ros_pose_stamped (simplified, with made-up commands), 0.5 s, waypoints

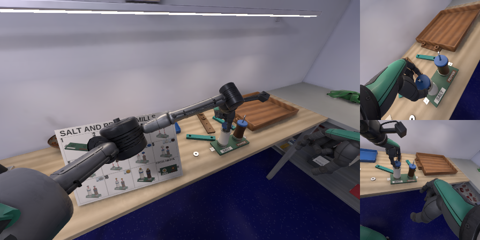R 402 -283 210, 0 33 -94, 100 0 0, 44, tips 15 7 124, 15 87 125, 6 44 74, -10 40 66, -21 39 59. L 590 -92 150, 1 -18 -98, -99 -12 1, 27, tips 15 -17 124, 16 -73 125, 6 -45 63, -10 -43 56, -22 -42 51. Base. Camera 123 20 506, 77 19 -61, 22 -98 -2
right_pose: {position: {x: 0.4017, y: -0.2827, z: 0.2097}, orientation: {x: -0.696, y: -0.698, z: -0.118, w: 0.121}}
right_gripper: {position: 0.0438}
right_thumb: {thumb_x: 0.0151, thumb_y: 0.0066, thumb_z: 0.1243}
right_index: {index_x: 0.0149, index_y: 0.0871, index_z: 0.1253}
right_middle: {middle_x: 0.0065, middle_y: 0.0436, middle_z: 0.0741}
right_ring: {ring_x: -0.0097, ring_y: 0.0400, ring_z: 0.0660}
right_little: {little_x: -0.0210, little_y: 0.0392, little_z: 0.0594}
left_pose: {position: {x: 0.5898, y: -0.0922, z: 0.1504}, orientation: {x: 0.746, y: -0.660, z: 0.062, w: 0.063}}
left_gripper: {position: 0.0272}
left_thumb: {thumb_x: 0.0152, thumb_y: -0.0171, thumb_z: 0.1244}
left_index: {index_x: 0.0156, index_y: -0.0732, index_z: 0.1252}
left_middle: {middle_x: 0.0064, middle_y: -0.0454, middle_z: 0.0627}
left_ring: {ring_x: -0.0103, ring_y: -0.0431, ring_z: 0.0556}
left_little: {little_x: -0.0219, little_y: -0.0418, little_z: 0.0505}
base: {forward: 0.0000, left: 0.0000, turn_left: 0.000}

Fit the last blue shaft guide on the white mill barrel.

right_pose: {position: {x: 0.4017, y: -0.2826, z: 0.2097}, orientation: {x: -0.696, y: -0.698, z: -0.118, w: 0.121}}
right_gripper: {position: 0.0436}
right_thumb: {thumb_x: 0.0151, thumb_y: 0.0069, thumb_z: 0.1243}
right_index: {index_x: 0.0149, index_y: 0.0874, index_z: 0.1253}
right_middle: {middle_x: 0.0057, middle_y: 0.0432, middle_z: 0.0743}
right_ring: {ring_x: -0.0097, ring_y: 0.0400, ring_z: 0.0662}
right_little: {little_x: -0.0214, little_y: 0.0392, little_z: 0.0590}
left_pose: {position: {x: 0.5898, y: -0.0926, z: 0.1376}, orientation: {x: 0.746, y: -0.660, z: 0.063, w: 0.063}}
left_gripper: {position: 0.0119}
left_thumb: {thumb_x: 0.0162, thumb_y: -0.0349, thumb_z: 0.1213}
left_index: {index_x: 0.0173, index_y: -0.0570, index_z: 0.1216}
left_middle: {middle_x: 0.0065, middle_y: -0.0454, middle_z: 0.0626}
left_ring: {ring_x: -0.0106, ring_y: -0.0434, ring_z: 0.0555}
left_little: {little_x: -0.0215, little_y: -0.0418, little_z: 0.0505}
base: {forward: 0.0001, left: -0.0001, turn_left: 0.000}
